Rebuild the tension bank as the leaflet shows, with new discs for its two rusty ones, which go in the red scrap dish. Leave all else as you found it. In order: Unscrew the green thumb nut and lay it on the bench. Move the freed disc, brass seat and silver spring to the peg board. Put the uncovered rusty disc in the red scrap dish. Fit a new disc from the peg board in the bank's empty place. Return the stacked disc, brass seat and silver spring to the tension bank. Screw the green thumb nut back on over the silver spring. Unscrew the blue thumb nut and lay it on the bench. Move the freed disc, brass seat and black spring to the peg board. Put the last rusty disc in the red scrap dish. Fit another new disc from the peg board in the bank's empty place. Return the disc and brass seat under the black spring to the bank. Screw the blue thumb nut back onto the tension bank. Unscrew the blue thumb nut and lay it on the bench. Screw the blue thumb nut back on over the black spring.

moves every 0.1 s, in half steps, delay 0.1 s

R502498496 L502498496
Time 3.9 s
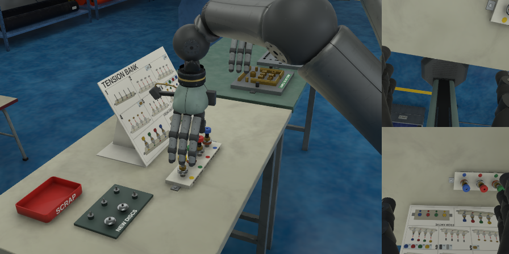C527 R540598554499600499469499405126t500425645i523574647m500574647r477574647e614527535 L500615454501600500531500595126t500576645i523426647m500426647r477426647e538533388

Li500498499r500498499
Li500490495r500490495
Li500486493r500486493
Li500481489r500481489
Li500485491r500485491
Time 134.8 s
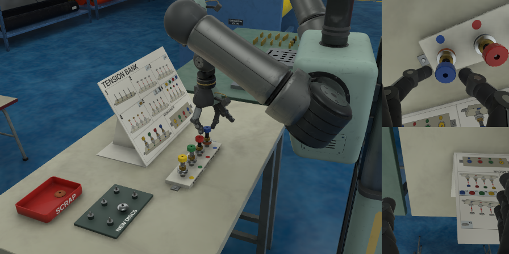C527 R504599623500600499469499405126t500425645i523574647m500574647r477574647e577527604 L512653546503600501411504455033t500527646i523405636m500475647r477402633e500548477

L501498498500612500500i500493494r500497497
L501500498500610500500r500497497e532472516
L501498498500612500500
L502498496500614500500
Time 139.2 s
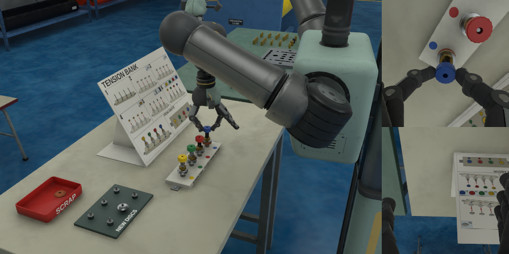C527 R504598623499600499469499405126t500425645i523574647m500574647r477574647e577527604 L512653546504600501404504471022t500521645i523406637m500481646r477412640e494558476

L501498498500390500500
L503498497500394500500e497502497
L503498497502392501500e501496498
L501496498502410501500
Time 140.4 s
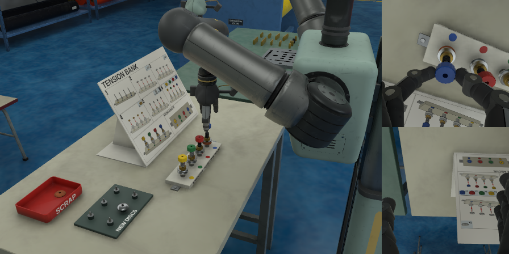C527 R504599623500600499469499405126t500425645i523574647m500574647r477574647e577527604 L512648545501600503487503401021t500520644i523406637m500481646r477413640e496552474

L539486469500522500500e500486485
L550490462501526498500e498488484
L555498462501528498500
L550506464500528500500
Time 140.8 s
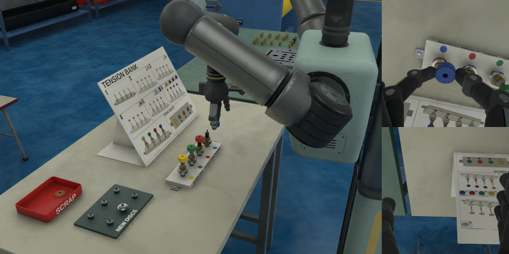C527 R504598623500600499469499405126t500425645i523574647m500574647r477574647e577527604 L521645539502600504470504405021t500520644i523406637m500481646r477413640e495550470

L535528473500518500500
L519548486
L507560494
L501564498
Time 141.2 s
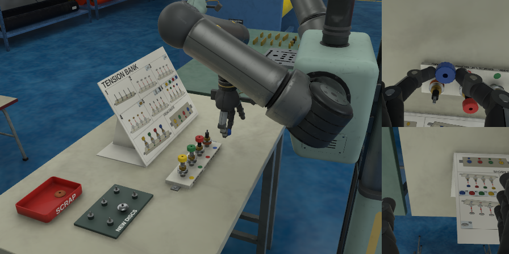C527 R504598623499600499469499405126t500425645i523574647m500574647r477574647e577527604 L527651535502600503460504408021t500520644i523406637m500481646r477413640e494553471

L501562498500500500500
L503556497e497532518
L503544497
L502530496502496501500t500497500m500505499
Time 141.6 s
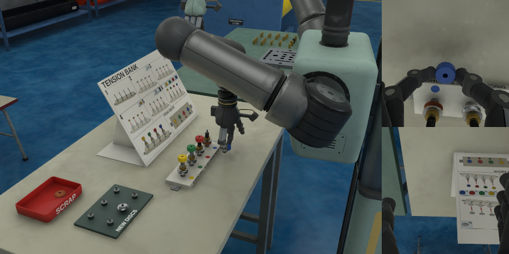C527 R504599623500600499469499405126t500425645i523574647m500574647r477574647e577528604 L528667535502600503460503408021t500520644i523406637m500481646r477413640e492562476

L501514498502498501500t500499500m500502500
L501504498500502500500t500501500m500499500
hold
L502498496500502500500t500501500m500499500
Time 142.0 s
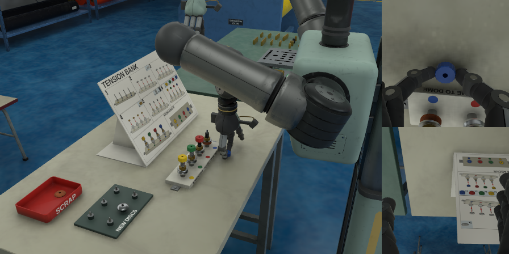C527 R504599623499600499469499405126t500425645i523574647m500574647r477574647e577527604 L528670535502600503460504408023t500521645i523406637m500480646r477413640e492564477

Lt500501500m500499500
Lt500503500m500497500
L501498498
Lt500503500i500496497r500493496
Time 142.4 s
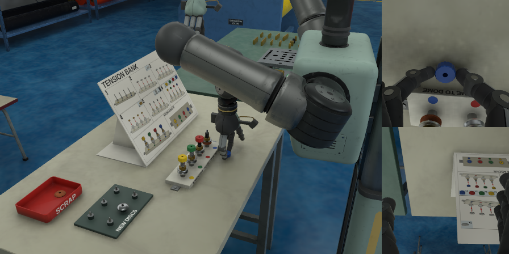C527 R504599623499600499469499405126t500425645i523574647m500574647r477574647e577527604 L528670534502600503460504409027t500523645i523406637m500478646r477413640e492564477

L501486498i500494495m500498500r500490493
L501464498r500489492
L497446501500506500500t500503500i500496496m500497500r500491493
L490444504500518500500r500494495
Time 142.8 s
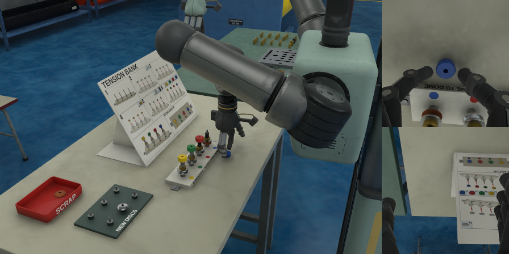C527 R504599623500600499469499405126t500425645i523574647m500574647r477574647e577527604 L527666535502600503460504409031t500525645i523403634m500476646r477405635e492561476

L479448513500540500500i500496496r500496497e515458491
L469456522500572500500i500498498
L461460525499592502500r500499499
L458460528499598502500
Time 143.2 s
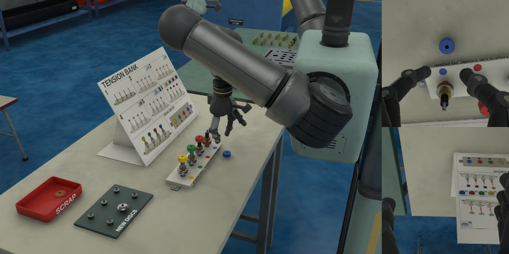C527 R504598623499600499469499405126t500425645i523574647m500574647r477574647e577527604 L522654539503600502426504433036t500528645i523404635m500474646r477397629e496551473

L458462528500594500500i500496496e532460511
L464472524500586500500e532466516
L476494516500564500500e521486517
L486526507500532500500
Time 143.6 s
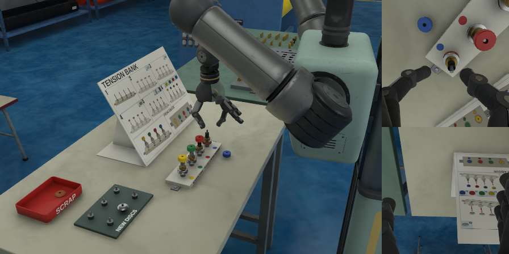C527 R504599623500600499469499405126t500425645i523574647m500574647r477574647e577527604 L514647544504600500401504488036t500528645i523405636m500474646r477398629e502544475

L495548502
L498552499
L501538498502500501500
hold
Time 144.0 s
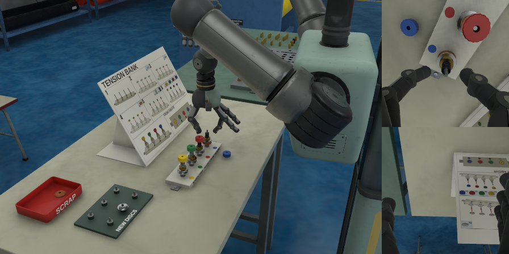C527 R504599623500600499469499405126t500425645i523574647m500574647r477574647e577527604 L512656546504600499400504502036t500528645i523405636m500474646r477398629e501549479

L503502497
hold
hold
L501508498
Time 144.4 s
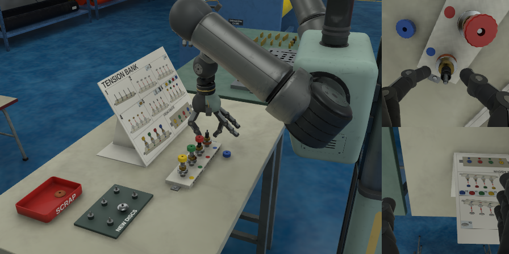C527 R504598623499600500469499405126t500425645i523574647m500574647r477574647e577527604 L512658546504600500400504502036t500528645i523405636m500474646r477398629e500550480

L501520498
L501522498500498500500
L501518498t500498500i500492493m500502500
Lt500495500m500505500
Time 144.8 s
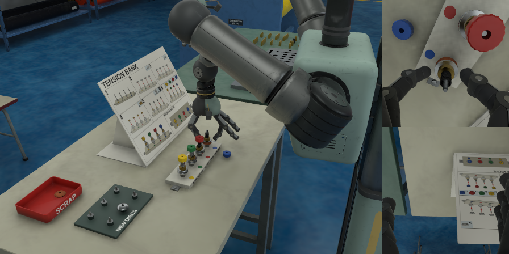C527 R504599623500600499469499405126t500425645i523574647m500574647r477574647e577527604 L512662546504600499400504501036t500528645i523405636m500474646r477398629e500552481

L502502496500502500500t500495500
Lt500495500m500505500
Lt500495500m500505500
Lt500499500i500497497m500501500
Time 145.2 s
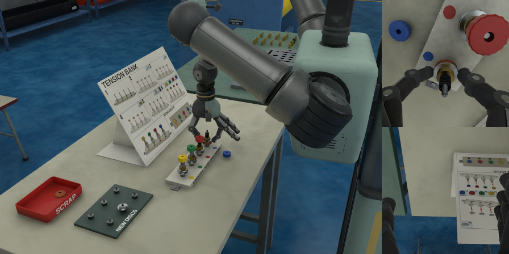C527 R504599623499600499469499405126t500425645i523574647m500574647r477574647e577527604 L512663546504600499400504502026t500523645i523400632m500479647r477398629e500553481

Lt500496499i500498499m500506498r500502502
L501496498t500496498i500501501m500507497r500505504
L501484498t500494498i500503503m500508498r500506505
L502470496i500505504m500507498r500506505
L502458496r500506505
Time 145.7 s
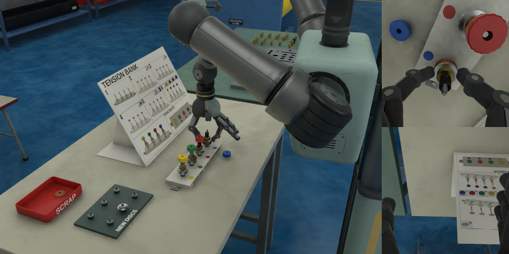C527 R504599623500600499469499405126t500425645i523574647m500574647r477574647e577527604 L512661546504600499400504502025t500523645i523402633m500479646r477403633e500551480

L501452498t500495499i500504503r500507505e513470490
L503450499i500504503r500506504
L502450496
L493454486r500504502
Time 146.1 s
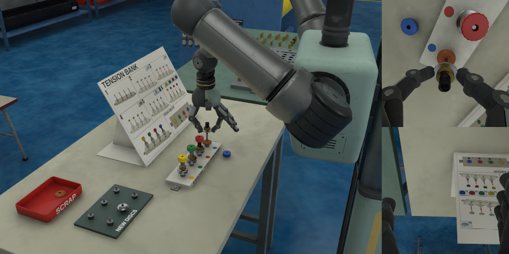C527 R504598623499600499469499405126t500425645i523574647m500574647r477574647e577527604 L512651546504600499400504502025t500523645i523407637m500479647r477410639e502545477

L482462475
L471480460
L463496448
L460502445
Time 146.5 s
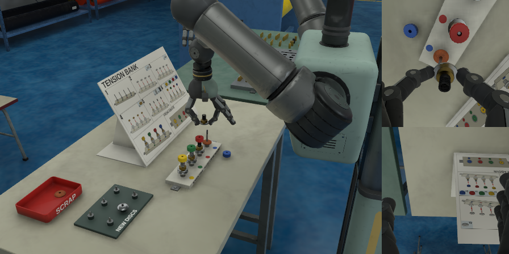C527 R504599623499600499469499405126t500425645i523574647m500574647r477574647e577527604 L507645540504600499400504502025t500522645i523408638m500479647r477413640e500542469

L461502443
L460502445e487494453
L460500445e491492455
L459500442
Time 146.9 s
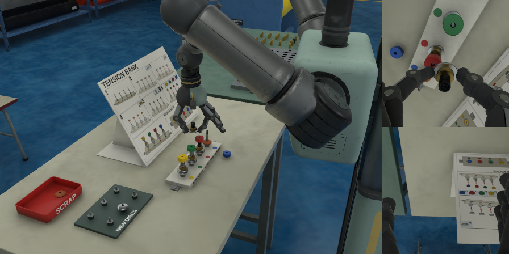C527 R504599623500600499469499405126t500425645i523574647m500574647r477574647e577527604 L498646528504600500400504502025t500522645i523408638m500479647r477413640e497541458

L459500442
L458502444
L458502444
L460502445
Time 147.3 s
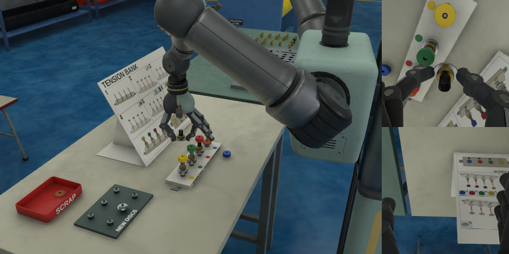C527 R504598623499600499469499405126t500425645i523574647m500574647r477574647e578527604 L490646517504600500400504502025t500522645i523408638m500479647r477413640e495541449

L461502443e497498460
L461500443
L460500445
L459500446
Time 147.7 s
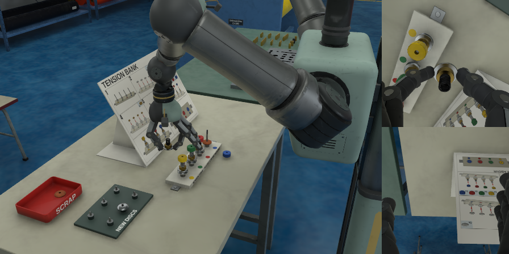C527 R504599623499600499469499405126t500425645i523574647m500574647r477574647e578527604 L480647504504600500400504502025t500522645i523408638m500479647r477413640e494541437

L458502444e489520454
L460502445e485530453
L461502443e485532453
L460500445e491524459
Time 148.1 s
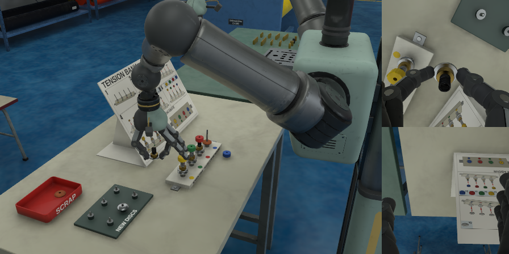C527 R504599623499600499469499405126t500425645i523574647m500574647r477574647e578527604 L471648493504600500400504502025t500522645i523408638m500479647r477413640e492544429

L462504445499498502500e493524465
L465514449e490532466
L468524456
L478534469
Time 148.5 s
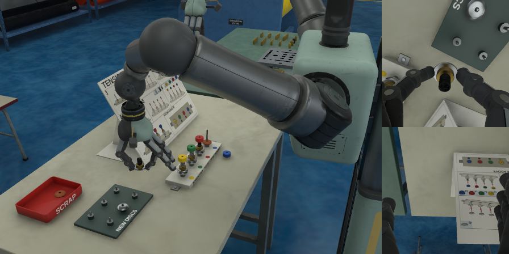C527 R504598623499600499469499405126t500425645i523574647m500574647r477574647e578527604 L463650482504600500400504501025t500522645i523408638m500479647r477413640e490550419

L493536486
L499524493
hold
L503498499
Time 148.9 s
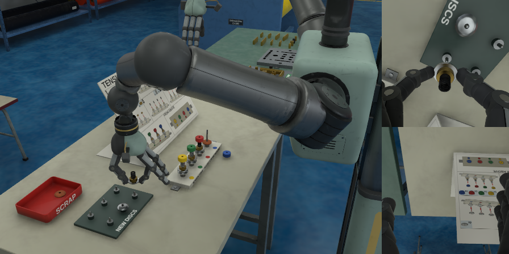C527 R504599623500600500469499405126t500425645i523574647m500574647r477574647e578527604 L459657478504600500400504501025t500522645i523408638m500479647r477413640e488555417

hold
hold
hold
L502498501
hold
